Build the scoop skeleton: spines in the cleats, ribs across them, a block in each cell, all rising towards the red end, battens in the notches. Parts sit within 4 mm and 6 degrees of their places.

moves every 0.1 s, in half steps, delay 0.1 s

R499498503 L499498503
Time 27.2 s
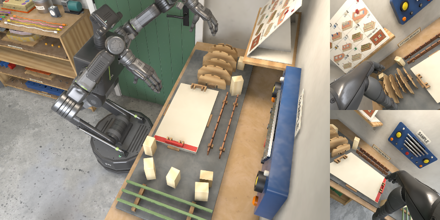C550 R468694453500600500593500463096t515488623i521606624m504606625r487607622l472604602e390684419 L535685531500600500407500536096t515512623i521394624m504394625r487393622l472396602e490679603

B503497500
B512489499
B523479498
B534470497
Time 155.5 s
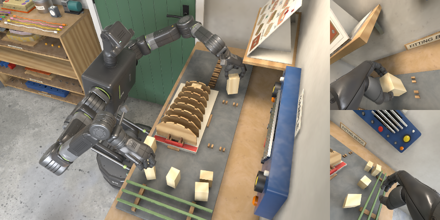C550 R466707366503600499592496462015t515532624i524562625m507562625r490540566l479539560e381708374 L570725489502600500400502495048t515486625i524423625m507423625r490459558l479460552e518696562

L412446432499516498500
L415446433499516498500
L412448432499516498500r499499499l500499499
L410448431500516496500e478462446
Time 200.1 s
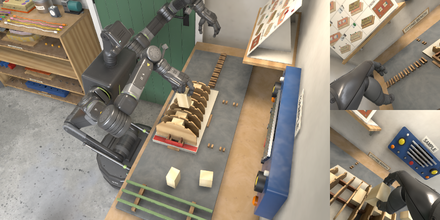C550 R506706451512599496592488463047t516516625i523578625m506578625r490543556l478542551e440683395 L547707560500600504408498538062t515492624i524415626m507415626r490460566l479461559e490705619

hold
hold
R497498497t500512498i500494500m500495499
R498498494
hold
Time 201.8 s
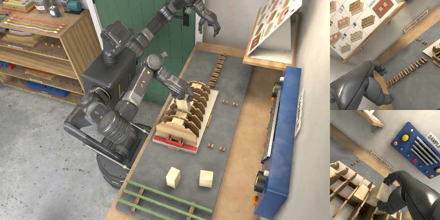C550 R505717450512599496593487464047t514516624i524578625m506578625r490543556l478542551e440688392 L546707560500600504408498538062t515492624i524415626m507415626r490460566l479461559e490705619

R496546501
R496528500
R492512501
R490508502
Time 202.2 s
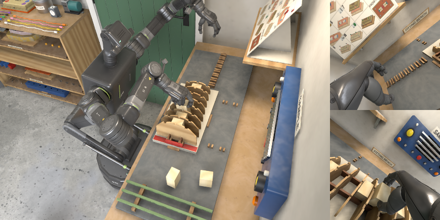C550 R505726450512599496593487464047t514516624i524578625m506578625r490543556l478542551e440691390 L546707560500600504408498538062t515492624i524415626m507415626r490460566l479461559e490705619

R490506502
R496510500501500502500
R505518496503500507500
R512528493506500515500
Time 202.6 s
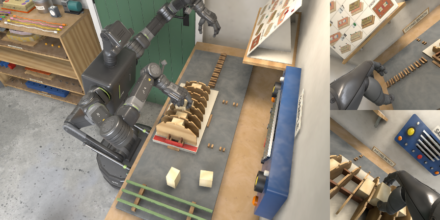C550 R504727450512599496593488464047t514516624i524578625m506578625r490543556l478542551e440692390 L546707560500600504408498538062t515492624i524415626m507415626r490460566l479461559e489705619

R514534492507500517500t502512499
R510534494505500513500
R505528496503500507500
R501518497501500504500
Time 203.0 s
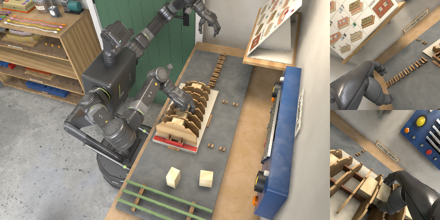C550 R506734449502600500593498464047t515516624i524578625m506578625r490543556l478542551e443696390 L547707560500600504408498538062t515492624i524415626m507415626r490460566l479461559e490705619

R499508498
hold
R497500499
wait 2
Rt500506499i500497499m500497499
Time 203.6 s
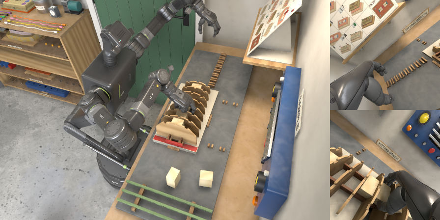C550 R507736449501600501593499464048t515515624i524578625m506578625r490543556l478542551e443698389 L546707560500600504408498538062t515492624i524415626m507415626r490460566l479461559e489705619

R497498499t499500500i500500501m500500501
R497496499t500499500i500501500m500501500
Rt500499500i500502500m500502500
R497494499t500498500i500502500m500502500
R497490499t500497500i500503500m500503500
R497472499t500494500i500505500m500505500r500498503l501498502
R500454494t500498500i500502500m500502500r500499503l501498503
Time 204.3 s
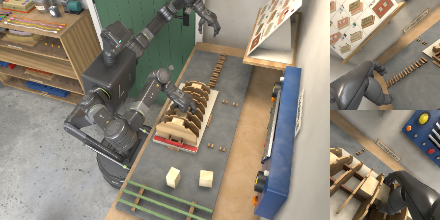C550 R507735449501600500593499464055t515512625i524582626m506582626r490543556l478542551e443697390 L546707560500600504408498538062t515492624i524415626m507415626r490460566l479461559e490705619

R504434473500498500500t500494500i500505500m500506500r500498506l500498506
R509430447500496500500r500500504e468484485
R515444419500494500500r500500502l500499503e454496471
R520466399500494500500r500500502l501500502
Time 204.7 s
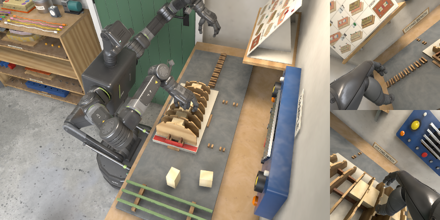C550 R508723443501600501594499466067t515506625i524587626m506588626r490541562l478539557e440694389 L546707560500600504408498538062t515492624i524415626m507415626r490460566l479461559e490705619

R523480390500494500500r500500502
R523486392500494500500r500500502l501500502
R521496392500494500500r500500502
R521508392500494500500l500500501
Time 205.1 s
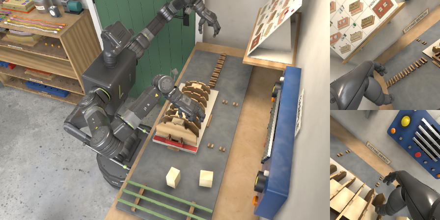C550 R513719422500600501595500470068t515505625i524588626m506589626r490541564l479539559e432697383 L546707560500600504408498538062t515492624i524415626m507415626r490460566l479461559e490705619

R521522392499494498500r500499501e470528478
R522532394499494498500r500499501e473530481
R521536397497494499500e479526485
R523538396498494501500
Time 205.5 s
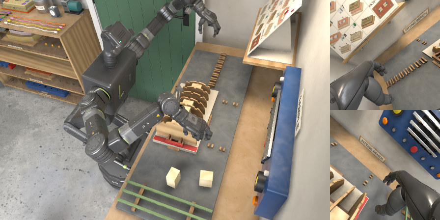C550 R517724401500600501596500474068t515505625i524588626m506589626r490540566l479539560e426703378 L546707560500600504408498538062t515492624i524415626m507415626r490460566l479461559e490705619

R522538394500494500500
R522540399499494498500
R521536401499494498500
R518534411499494498500
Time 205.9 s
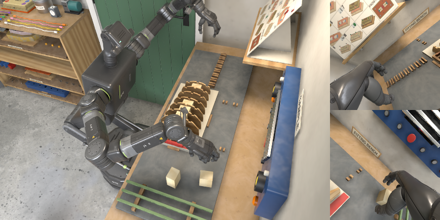C550 R522732380500600500598500478068t515505625i524588626m506589626r490540566l479539560e424709376 L546707560500600504408498538062t515492624i524415626m507415626r490460566l479461559e490705619

R512532433
R507530458497498499500
R503516481
hold
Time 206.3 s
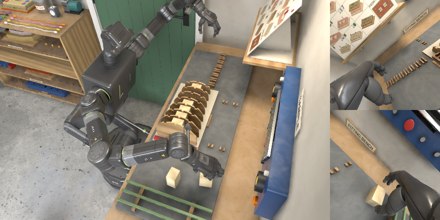C550 R524739368500600500598500481068t515505625i524588626m506589626r490540566l479539560e425713376 L546707560500600504408498538062t515492624i524415626m507415626r490460566l479461559e490705619

R498498501500500500500
hold
hold
R498512501
R498528501t500502500i500498500m500497500
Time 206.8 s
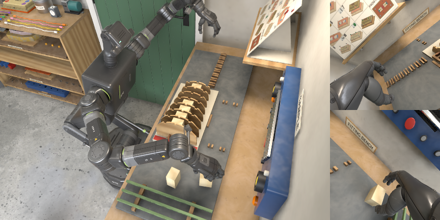C550 R524739368500600500598500481068t515505625i524588626m506589626r490540566l479539560e426713376 L546707560500600504408498538062t515492624i524415626m507415626r490460566l479461559e490705619

R498538501t500504500i500496500m500495500e492510497
R498532501t500504500
R498518501t500501500i499500500m500499500
Rt500506500i499498500m500497499r500500499l500500499
